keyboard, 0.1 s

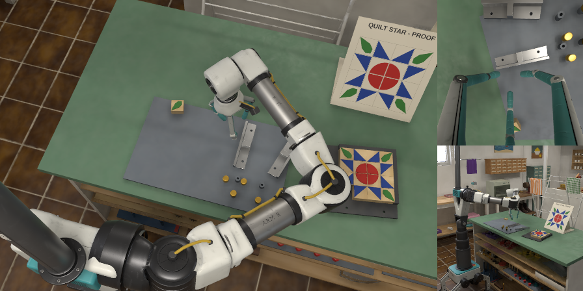R 48 1248 633, 13 99 8, -85 15 -51, 55, tips 0 -34 200, 29 17 199, -30 17 200. Base. Camera 1333, 0 91 41, 100 0 0

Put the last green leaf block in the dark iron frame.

> a20 w10 j1
